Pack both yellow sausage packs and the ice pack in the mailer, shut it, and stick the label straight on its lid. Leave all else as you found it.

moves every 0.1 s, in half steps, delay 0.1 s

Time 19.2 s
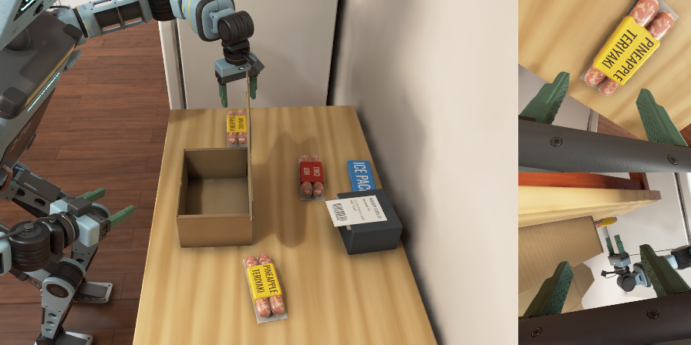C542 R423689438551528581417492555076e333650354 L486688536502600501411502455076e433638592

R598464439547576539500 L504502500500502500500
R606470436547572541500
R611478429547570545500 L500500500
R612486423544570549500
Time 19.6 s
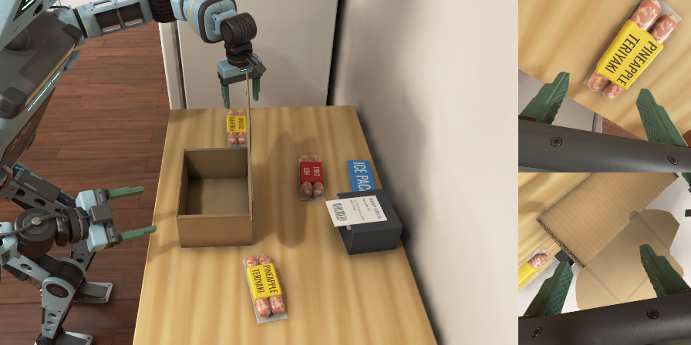C542 R446681423584527547473445579076e336651354 L488689536502600501409502458076e434639591

R604496422540568552500
R594502423538568554500e596500509
R581506429537568558500e600488515
R561506437535566561500
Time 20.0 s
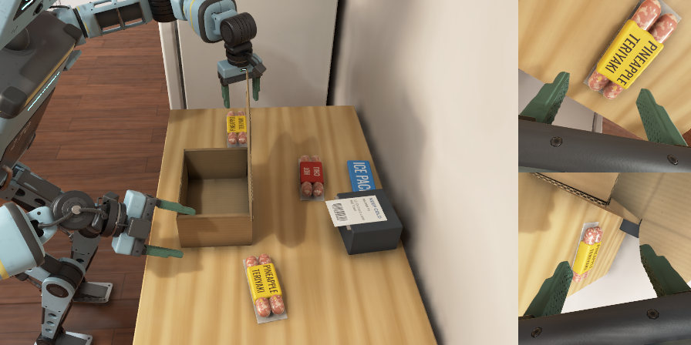C542 R467681406584552515537425556076e354653354 L488688536502600501409502458076e434639591

R541510453535562561500
R523510469535556561500
R505512489535548561500
R492510505535542562500
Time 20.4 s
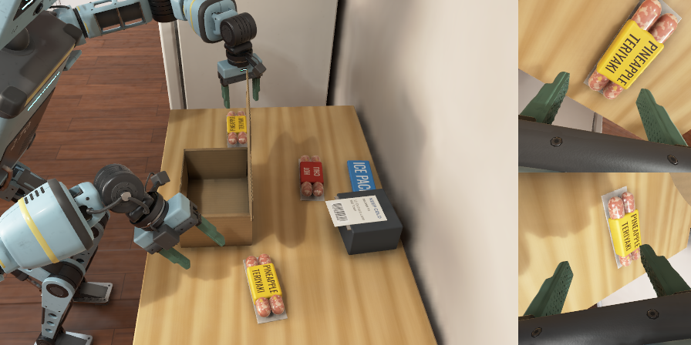C542 R474684397560580501579441516076e374650360 L488689536502600501409502458076e434639591

R482508518537536562500e566484537
R475502531539530562500e561486538
R479498528531520545500
R490498515514508521500
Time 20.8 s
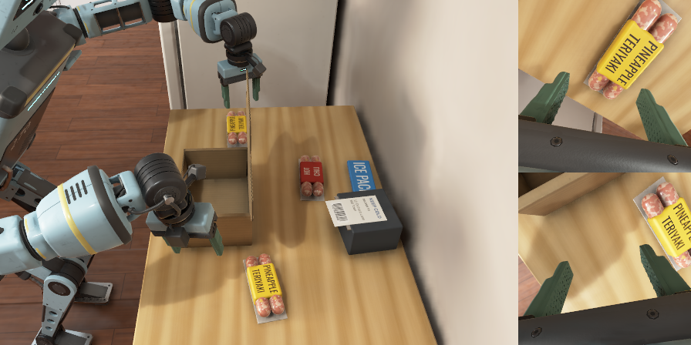C542 R470685402515597518597489477076e388647368 L488689536502600501409502458076e434639591

hold
hold
hold
B504499499
B513497496
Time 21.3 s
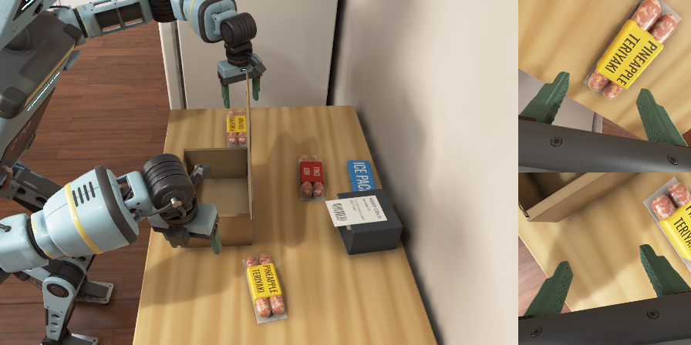C542 R469685403511597521597494476076e390647369 L488689536502600501409502458076e434639591

B526494493
B539490489
B549487486
B556485484
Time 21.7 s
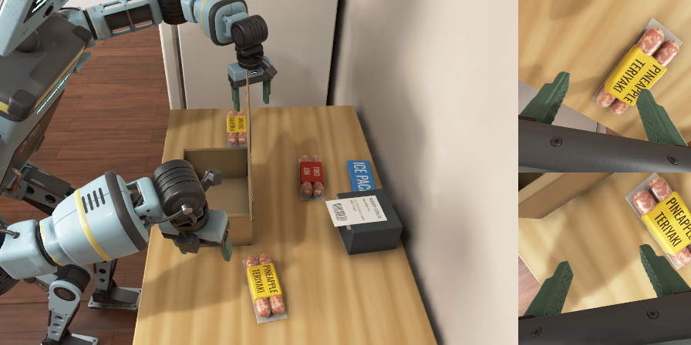C542 R476684397512597521596494474076e397647364 L497688529502600501408502460076e445639585

B560485483
B561485483
B559485483
B553486485
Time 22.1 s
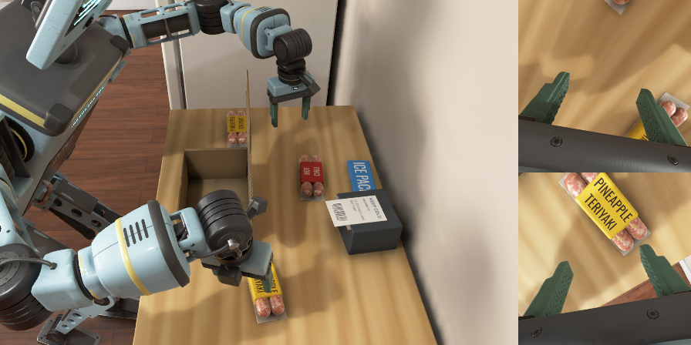C542 R496685379513597520595494469076e415647351 L523689511502600501406502465076e473639569

B545488487
B536491490
B524494493
B511497496
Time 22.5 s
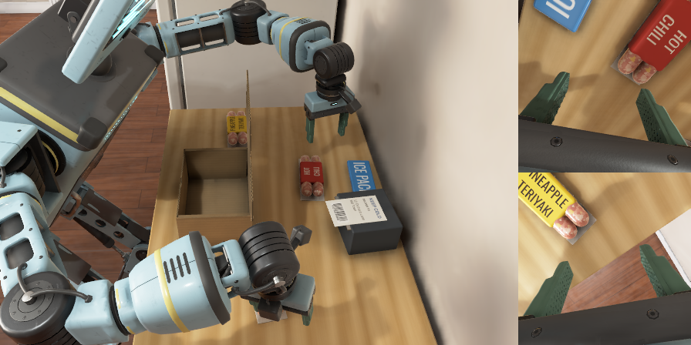C542 R510685365514597520594494465076e428647340 L543689495502600501405502469076e496639556

R497496503
hold
hold
hold
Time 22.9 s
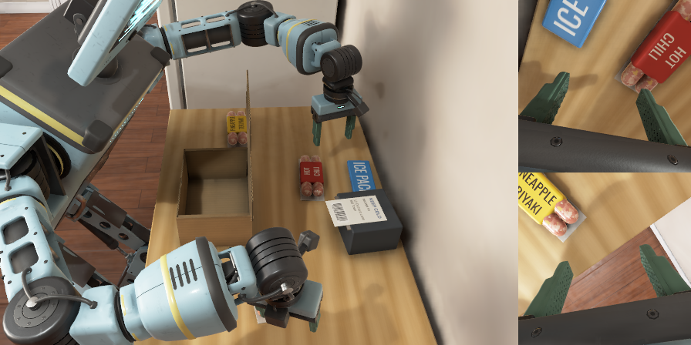C542 R512685363514597520593494464076e430647339 L545688493502600501405502469076e499639554

hold
hold
hold
R516502515500490502500 L521498485500510498500
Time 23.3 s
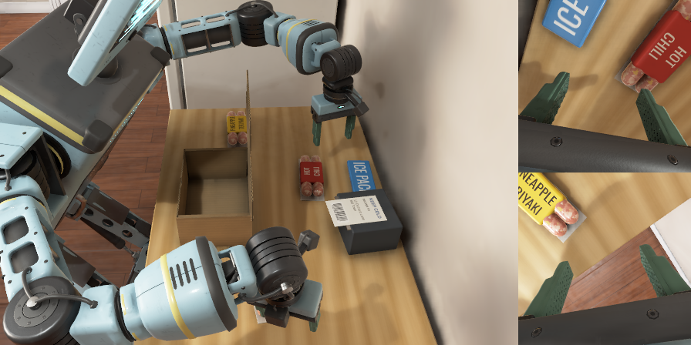C542 R512685363514597520593494464076e430647339 L546689493502600501405502469076e499639554

R534506531499480504500 L542494470500522498500
R550510546497472507500 L559492455501532496500
R554510549497468507500 L567492452501536494500
R547508544499470506500 L559492455501534494500
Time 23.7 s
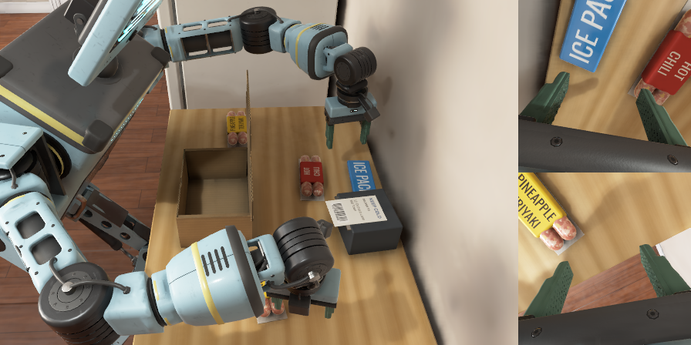C542 R518686369508597521597497477076e439647345 L554688487504600501402504483076e500639544

R536506533499478504500 L545492465501526496500
R519504518499488502500 L524496480501514498500
R506500507 L509498494500504498500
hold
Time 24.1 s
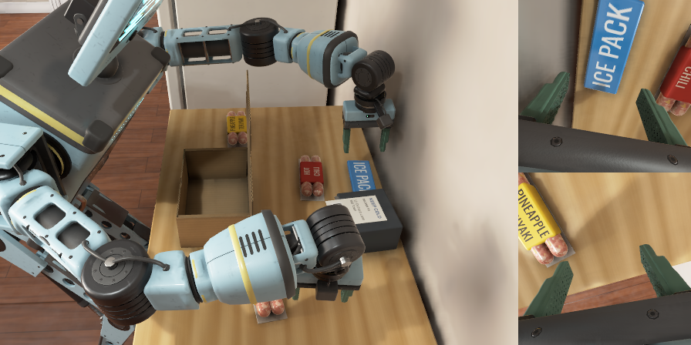C542 R526687376501598521600501494076e450647355 L563686480506600500400506502076e501639528

hold
L499524488
L501548477
L503570469
